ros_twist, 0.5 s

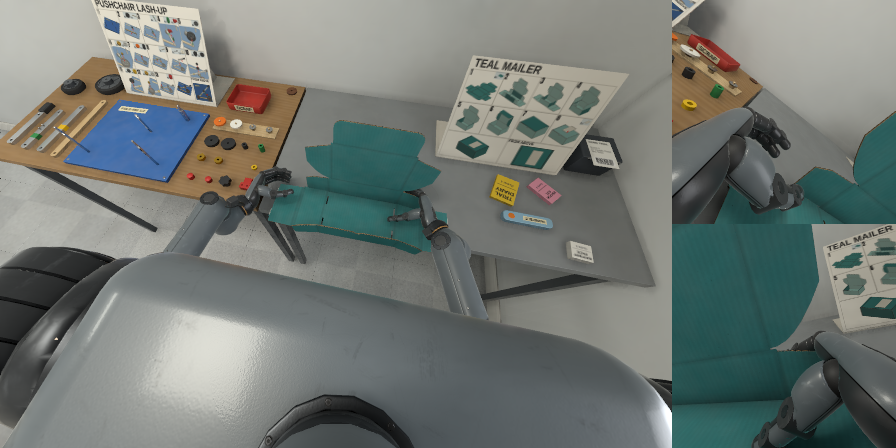R 499 -107 829, 29 79 -54, 95 -19 24, 96, tips 19 -12 122, 28 100 125, 6 103 125, -17 97 121. L 477 248 862, 40 -89 -22, -91 -41 -1, 47, tips 17 -15 123, 26 -79 125, 6 -79 124, -15 -79 121. Base. Head 12 66. Camera 103 12 1456, 41 9 -91, 21 -98 0

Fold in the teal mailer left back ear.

right_twist: {linear: {x: 0.000, y: 0.000, z: 0.000}, angular: {x: 0.00, y: 0.00, z: 0.00}}
right_gripper: {position: 0.096}
right_thumb: {thumb_x: 0.000, thumb_y: -0.003, thumb_z: -0.001}
right_index: {index_x: 0.001, index_y: 0.002, index_z: -0.003}
right_middle: {middle_x: 0.000, middle_y: 0.000, middle_z: 0.000}
right_ring: {ring_x: 0.000, ring_y: 0.000, ring_z: 0.000}
left_twist: {linear: {x: 0.123, y: -0.075, z: -0.016}, angular: {x: -0.02, y: -0.01, z: 0.01}}
left_gripper: {position: 0.048}
left_thumb: {thumb_x: 0.000, thumb_y: 0.000, thumb_z: 0.000}
left_index: {index_x: 0.000, index_y: 0.000, index_z: 0.000}
left_middle: {middle_x: 0.000, middle_y: 0.000, middle_z: 0.000}
left_ring: {ring_x: 0.000, ring_y: 0.000, ring_z: 0.000}
cmd_vel: {linear: {x: 0.000, y: 0.000}, angular: {z: -0.002}}
head: {pan: 0.00, tilt: 0.00}
